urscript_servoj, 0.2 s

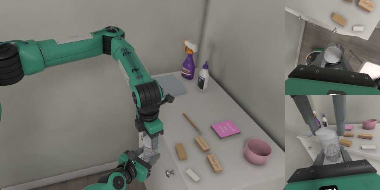R joints 62 -12 -98 61 -163 -3 -132, 542 399 1016, 17 96 -21, 98 -17 0, 51. L joints 81 67 -86 109 81 -88 98, 541 394 1092, 4 6 -100, 82 -57 -1, 55. Torso joints 785. Camera 784 -104 1715, -38 70 -61, 88 48 0
servoj([1.0802, -0.2055, -1.7032, 1.0721, -2.8365, -0.0444, -2.3030]) # right
rq_move(137) # right
servoj([1.4160, 1.1741, -1.4939, 1.9101, 1.4184, -1.5419, 1.7025]) # left
rq_move(128) # left
set_torso([0.785])

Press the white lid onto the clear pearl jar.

rq_move(160) # right
servoj([1.4015, 1.1737, -1.4988, 1.9138, 1.4000, -1.5239, 1.7091]) # left
rq_move(150) # left
